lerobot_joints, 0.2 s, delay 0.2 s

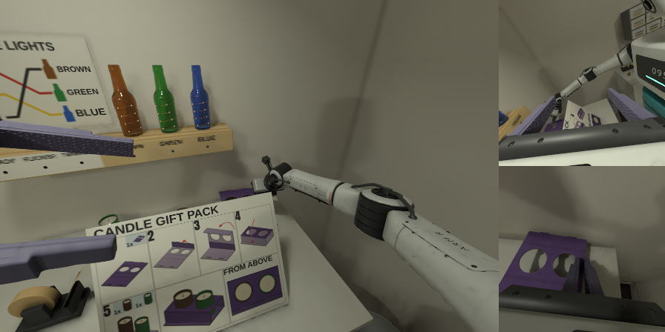R joints 73 29 -81 42 -111 40 23, 778 -316 855, 65 3 -76, -4 -100 -8, 12. L joints 56 34 -11 122 -70 80 -26, 361 42 1250, 4 -96 -28, -96 3 -26, 128. Torso joints 363. Base. Camera 155 -33 1361, 82 -32 -47, -36 -93 0
{"right_j1.pos": 73.3, "right_j2.pos": 28.9, "right_j3.pos": -81.2, "right_j4.pos": 42.3, "right_j5.pos": -110.6, "right_j6.pos": 40.2, "right_j7.pos": 22.9, "right_grip.pos": 10, "left_j1.pos": 55.8, "left_j2.pos": 34.1, "left_j3.pos": -11.4, "left_j4.pos": 121.7, "left_j5.pos": -70.1, "left_j6.pos": 79.7, "left_j7.pos": -25.7, "left_grip.pos": 100, "t1.pos": 363.5, "forward.pos": 0.0, "left.pos": 0.0, "turn_left.pos": 0.0}

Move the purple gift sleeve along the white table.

{"right_j1.pos": 73.6, "right_j2.pos": 31.7, "right_j3.pos": -72.6, "right_j4.pos": 40.5, "right_j5.pos": -95.0, "right_j6.pos": 48.3, "right_j7.pos": 16.7, "right_grip.pos": 0, "left_j1.pos": 55.7, "left_j2.pos": 34.1, "left_j3.pos": -11.4, "left_j4.pos": 121.7, "left_j5.pos": -70.1, "left_j6.pos": 79.7, "left_j7.pos": -25.7, "left_grip.pos": 100, "t1.pos": 363.6, "forward.pos": -0.1, "left.pos": 0.0, "turn_left.pos": 0.0}
